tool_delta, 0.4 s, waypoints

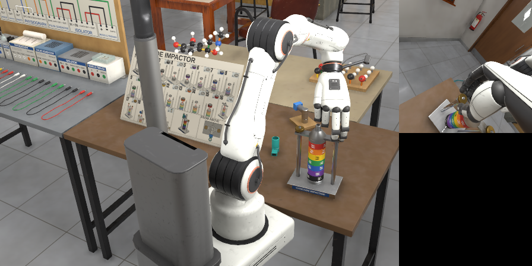R 385 852 1355, 0 100 0, -15 0 -99, 27, tips 20 42 176, 34 91 178, 9 90 177, -13 58 84, -31 58 76. Base. Camera 1083, -4 52 85, 100 7 0

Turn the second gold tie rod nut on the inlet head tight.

R499501500501500430501t501500500i500500500m500502500r500499503l500499502 B500500500
